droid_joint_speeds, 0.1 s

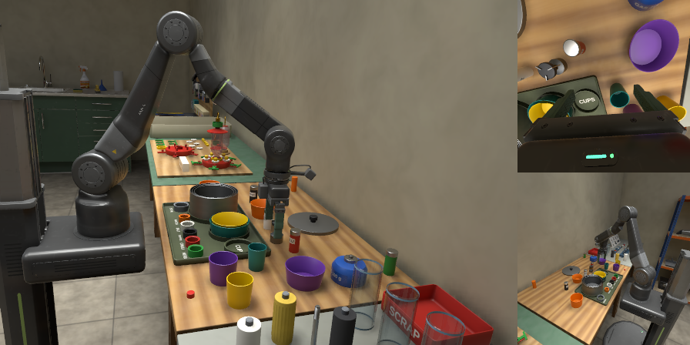R joints 21 38 87 0 55 -12, 498 -233 111, 0 1 -100, -15 -99 -1, 110. Torso joints 480. Base. Camera 142 -1135 533, 31 91 -28, 95 -30 6

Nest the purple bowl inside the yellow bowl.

[0.31, 0.38, -0.62, 0.00, 0.24, 0.08, 0.00, 0.000, 0.000, 0.000, 0.00]
